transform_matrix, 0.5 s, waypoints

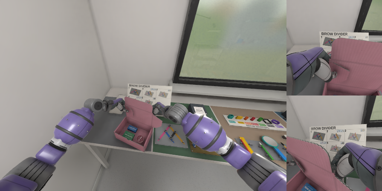R 558 -31 157, 10 60 -79, 98 -20 -3, 5, tips 16 44 119, 20 61 123, 4 67 124, -13 68 122. L 576 120 159, -1 -61 -79, -100 2 0, 0, tips 11 -42 122, 21 -54 124, 5 -59 125, -13 -62 123. Base. Camera 153 3 635, 77 3 -64, 3 -100 0
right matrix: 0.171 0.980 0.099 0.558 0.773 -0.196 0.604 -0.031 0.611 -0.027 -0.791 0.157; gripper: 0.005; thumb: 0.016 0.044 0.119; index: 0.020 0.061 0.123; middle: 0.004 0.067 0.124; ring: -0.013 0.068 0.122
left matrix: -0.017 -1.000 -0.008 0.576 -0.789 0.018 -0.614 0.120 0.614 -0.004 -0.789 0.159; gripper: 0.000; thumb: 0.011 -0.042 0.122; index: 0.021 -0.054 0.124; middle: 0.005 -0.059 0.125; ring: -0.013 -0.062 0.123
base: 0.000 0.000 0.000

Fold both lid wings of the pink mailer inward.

right matrix: 0.172 0.980 0.102 0.562 0.773 -0.198 0.603 -0.026 0.611 -0.025 -0.791 0.157; gripper: 0.000; thumb: 0.016 0.042 0.122; index: 0.020 0.059 0.124; middle: 0.004 0.061 0.124; ring: -0.013 0.060 0.122
left matrix: -0.012 -1.000 -0.007 0.577 -0.788 0.014 -0.615 0.119 0.615 -0.002 -0.789 0.159; thumb: 0.017 -0.062 0.113; index: 0.020 -0.045 0.120; middle: 0.005 -0.048 0.119; ring: -0.012 -0.057 0.121
